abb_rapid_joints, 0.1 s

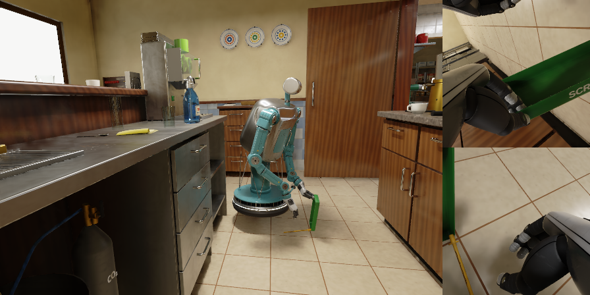R joints 10 16 -34 75 -12 -35 91, 340 -152 208, -14 46 -88, 74 -54 -40, 36, tips 15 22 124, 21 72 125, 4 72 125. L joints 16 0 -51 63 -98 -33 24, 438 2 303, 82 35 -45, -29 93 21, 0, tips 16 -40 124, 20 -53 125, 5 -53 124. Torso joints 10. Base. Camera 973 -1839 1026, -59 79 -18, 81 59 -4
T_ROB_R: MoveAbsJ [9.8,15.8,-33.7,74.7,-12.4,-34.8,91.2], vmax, fine, tool0;
T_ROB_R: g_MoveTo 35.8;
T_ROB_R: Set_thumb [14.9,21.5,124.1];
T_ROB_R: Set_index [20.9,72.3,125.2];
T_ROB_R: Set_middle [3.7,72.5,125.3];
T_ROB_L: MoveAbsJ [16.3,-0.5,-51.4,63.0,-97.8,-32.7,23.8], vmax, fine, tool0;
T_ROB_L: g_MoveTo 0.0;
T_ROB_L: Set_thumb [15.9,-39.8,124.1];
T_ROB_L: Set_index [20.3,-52.9,125.2];
T_ROB_L: Set_middle [5.0,-52.8,124.0];
Set_torso [9.8];
Set_base [0.0,0.0,0.0];

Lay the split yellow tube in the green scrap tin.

T_ROB_R: MoveAbsJ [9.7,15.3,-33.2,73.5,-12.7,-33.4,92.0], vmax, fine, tool0;
T_ROB_R: g_MoveTo 35.7;
T_ROB_R: Set_thumb [15.0,21.3,124.1];
T_ROB_R: Set_index [20.9,72.4,125.2];
T_ROB_R: Set_middle [3.7,72.6,125.2];
T_ROB_L: MoveAbsJ [15.9,-0.4,-51.1,64.0,-97.2,-32.0,22.5], vmax, fine, tool0;
T_ROB_L: Set_thumb [17.9,-55.1,118.3];
T_ROB_L: Set_index [20.0,-46.9,122.9];
T_ROB_L: Set_middle [5.0,-43.6,118.8];
Set_base [0.1,0.0,0.0];
